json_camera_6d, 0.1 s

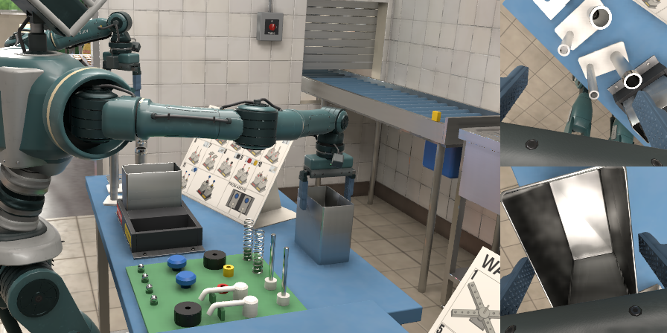R 186 89 1474, -4 96 28, -95 5 -32, 109. L -386 -222 1799, -3 96 28, 82 18 -54, 110. Base. Camera 623, 4 -96 -28
{"right": {"position": [0.186, 0.089, 1.474], "rotation": [0.324, 0.281, -0.904, -0.945, 0.055, -0.322], "gripper": 0.109}, "left": {"position": [-0.386, -0.222, 1.799], "rotation": [0.567, -0.219, 0.794, 0.823, 0.181, -0.538], "gripper": 0.110}, "base": [0.000, 0.000, 0.000]}

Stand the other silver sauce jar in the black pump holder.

{"right": {"position": [0.186, 0.089, 1.474], "rotation": [0.323, 0.281, -0.904, -0.945, 0.054, -0.321], "gripper": 0.075}, "left": {"position": [-0.386, -0.222, 1.799], "rotation": [0.567, -0.219, 0.794, 0.823, 0.181, -0.538], "gripper": 0.110}, "base": [0.000, 0.000, 0.000]}
